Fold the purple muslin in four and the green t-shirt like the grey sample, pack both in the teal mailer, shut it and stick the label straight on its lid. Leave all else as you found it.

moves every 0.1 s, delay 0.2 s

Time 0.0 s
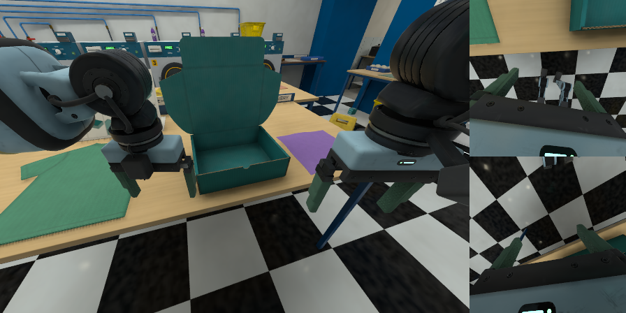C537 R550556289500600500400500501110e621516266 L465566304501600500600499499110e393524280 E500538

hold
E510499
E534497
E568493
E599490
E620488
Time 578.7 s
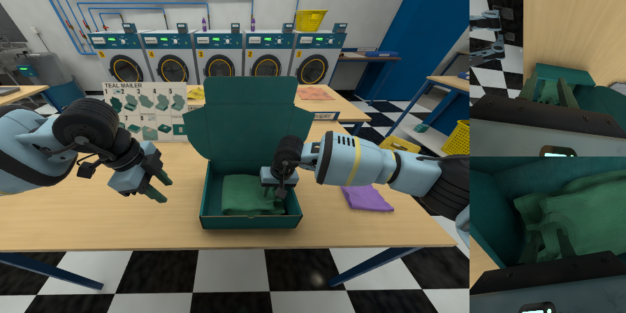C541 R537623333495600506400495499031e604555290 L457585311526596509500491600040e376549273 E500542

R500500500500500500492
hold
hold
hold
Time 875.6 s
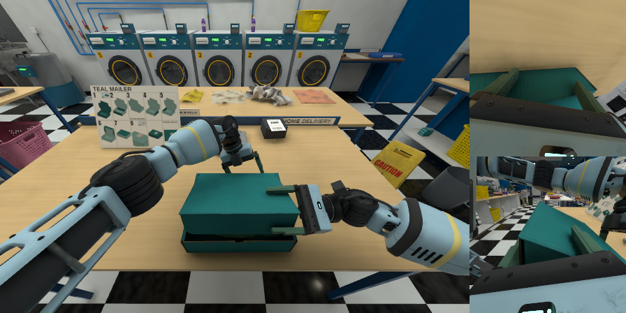C541 R524592301400504500499476597090e635576250 L515616350540589476591459498110e451562299 E500542

R501505501
R500504501501500499500
hold
hold
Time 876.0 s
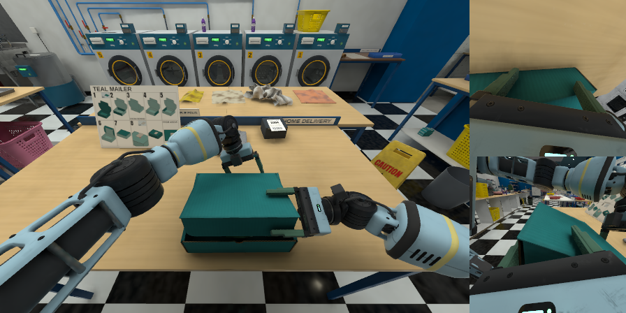C541 R525594301400504500499474596090e634577250 L515616350540589476591459498110e451562299 E500542

R501502501
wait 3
R501502501499501500500
R501504501500502500500
R501506501
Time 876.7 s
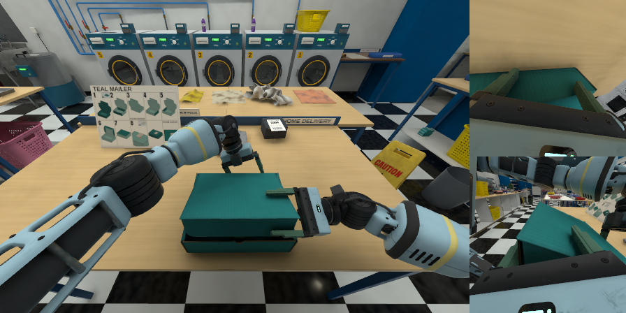C541 R525594301400504500499473596090e634577250 L515616350540589476591459498110e451562299 E500542

R501506501501501500500e501499500
R501506501502501500500
R501506501502501499500
R501505501502501499500
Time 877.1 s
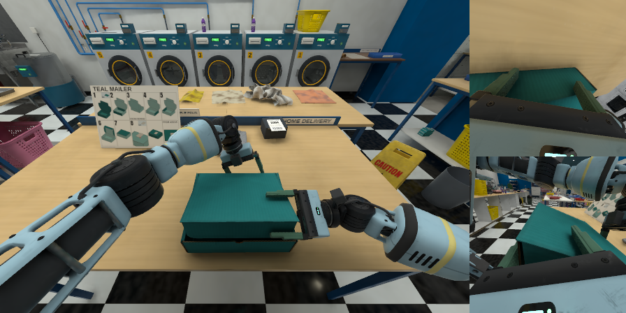C541 R525596300400503501500471596090e634578249 L515616350540589476591459498110e451562299 E500542

R501505501502501500500
R501504501
R501503501
R501502502500501499500
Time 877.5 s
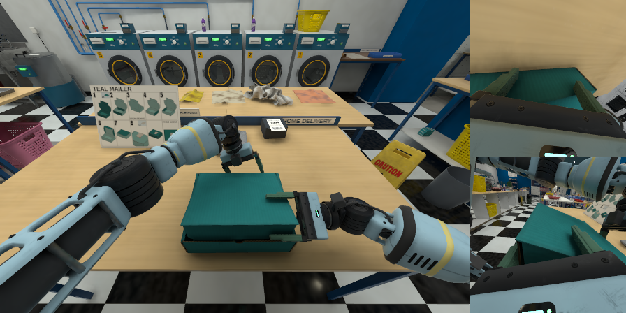C541 R525597300400503501500467595090e634579249 L515616350540589476591459498110e451562299 E500542

hold
hold
R501501501499501500510
R501500500497501499500
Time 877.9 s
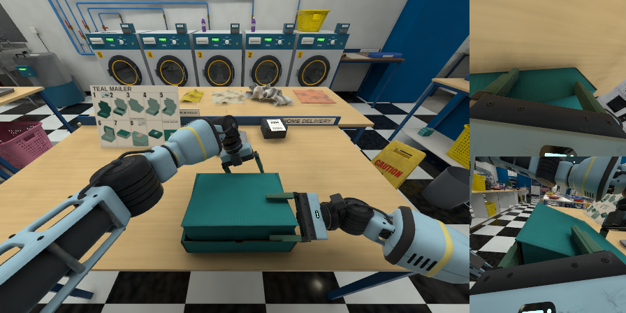C541 R525598300400503501500467594090e634579248 L515616350540589476591459498110e451562299 E500542

R501500497494500498500
R501498495493500498510
R500498494493501498500
R500498495493501498500
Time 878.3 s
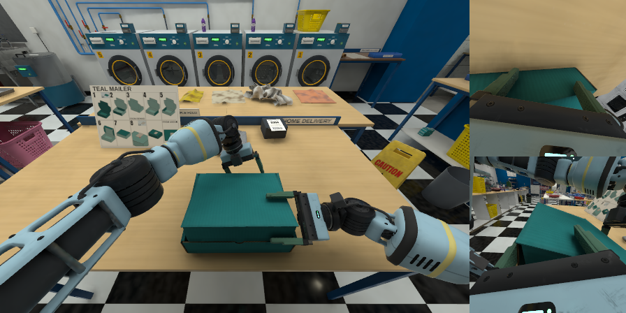C541 R525598299400505502500472596106e635578248 L515616350540589476591459498110e451562299 E500542

R500500496494500498500
R500501498495500497500
R499503498496500497500
R499504498497500498500
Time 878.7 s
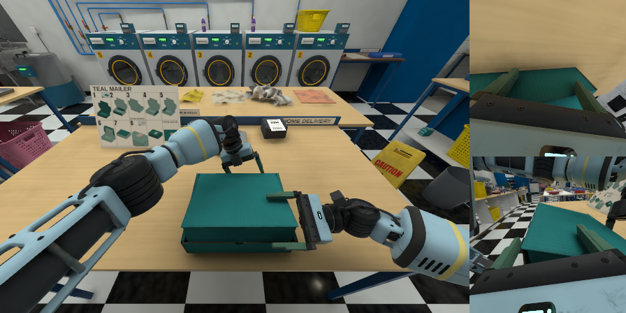C541 R525597298400508502501481598110e636575248 L515616350540589476591459498110e451562299 E500542

R500506498498500498500
R500507498498500497500
R500507498
R500507499498500498500
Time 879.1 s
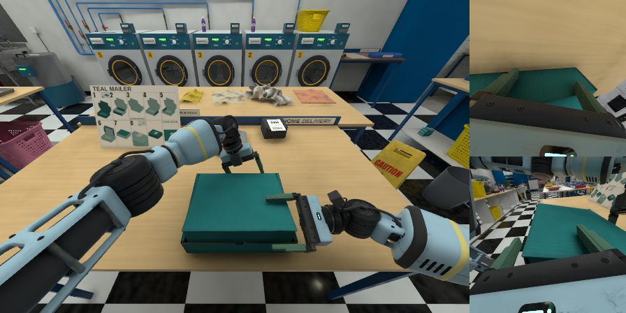C541 R525599297401512502501485599110e636574248 L515616350540589476591459497110e451562299 E500542

R500507499498500497500
R500507499
R500507499499500498500
R499507499499501497500
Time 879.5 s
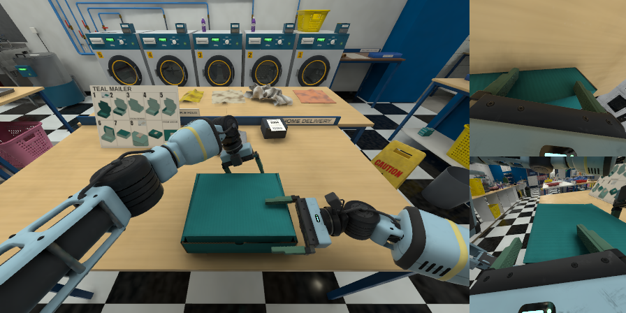C541 R525602296401515502500487599110e636574249 L515616350540589476591459497110e451562299 E500542

R499504500
R500502500
hold
hold
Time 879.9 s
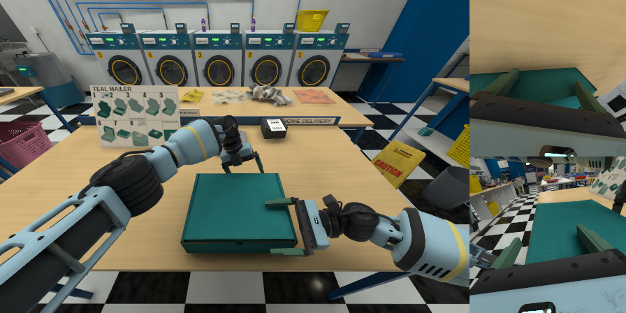C541 R525604296402517503501487599110e636574249 L515616350540589476591459497110e451562299 E500542

R500501500
R500502499500499500500
R499503498
R499503498
hold
R500502500
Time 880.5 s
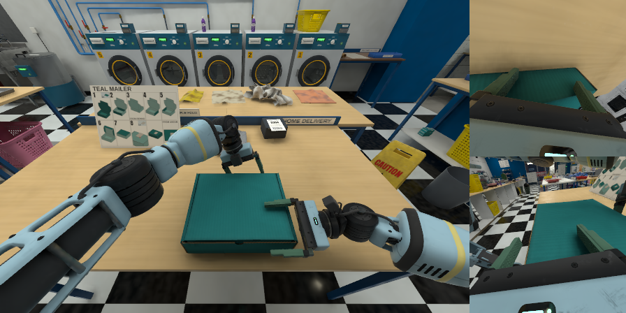C541 R524605296402517502500487599110e636574249 L515616350540589476591459497110e451562299 E500542

R500502500
R500502500
R500502500
R500502500
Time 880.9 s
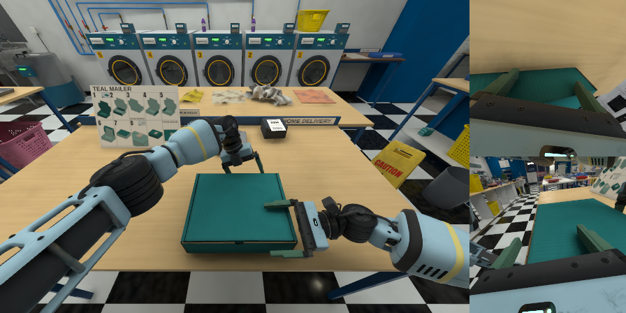C541 R524605296402517502500487599110e636574249 L515616350540589476591459497110e451562299 E500542

R500502500
R500502500
R500502500
hold
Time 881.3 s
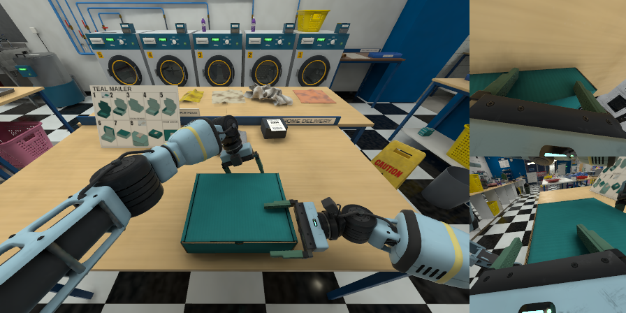C541 R524606296402517502500487599110e636575249 L515616350540589476591459497110e451562299 E500542

R500501500
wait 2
R500498500 L500499501
R501496499 L500498502
R501494499 L500497502
